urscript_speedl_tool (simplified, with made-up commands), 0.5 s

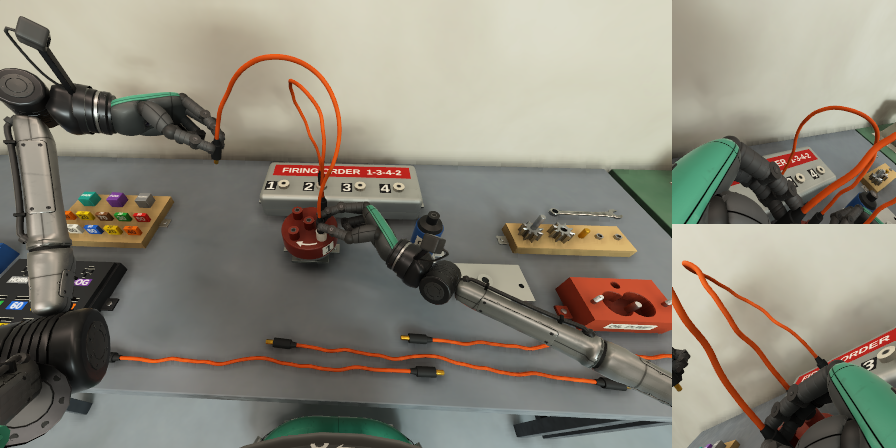R -21 380 338, -99 11 8, 5 -20 98, 7, tips 20 36 123, 25 58 127, 8 58 126, -10 43 56, -22 42 51. L -199 242 393, 82 47 -33, -38 0 -93, 8, tips 15 -33 125, 24 -55 126, 5 -57 126, -10 -43 56, -22 -42 50. Base. Camera 499, 0 75 66, 100 0 0

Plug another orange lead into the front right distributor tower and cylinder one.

right: speedl(in_tool([-0.022, -0.005, 0.003, 0.01, 0.01, -0.03]), a=5)
right: rq_move(255)
right: set_thumb([0.000, 0.000, 0.000])
right: set_index([0.000, 0.000, 0.000])
right: set_middle([0.000, 0.000, 0.000])
right: set_ring([0.000, 0.000, 0.000])
right: set_little([0.000, 0.000, 0.000])
left: speedl(in_tool([0.000, 0.000, 0.000, 0.00, 0.00, 0.00]), a=5)
left: rq_move(255)
left: set_thumb([0.000, 0.000, 0.000])
left: set_index([0.000, 0.000, 0.000])
left: set_middle([0.000, 0.000, 0.000])
left: set_ring([0.000, 0.000, 0.000])
left: set_little([0.000, 0.000, 0.000])
set_base([0.000, 0.000, 0.000])
